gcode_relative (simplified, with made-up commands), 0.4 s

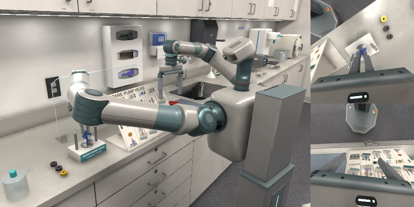R 435 79 235, 0 0 -100, 0 100 0, 128. L 505 554 122, 0 1 -100, 19 98 1, 14. Base. Camera -479 891 615, 75 -57 -34, -61 -79 0

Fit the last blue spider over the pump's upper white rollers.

T2 G91 G1 X0.1 Y-0.7 Z-9.3 A0.0 B0.0 C0.0 S8.1
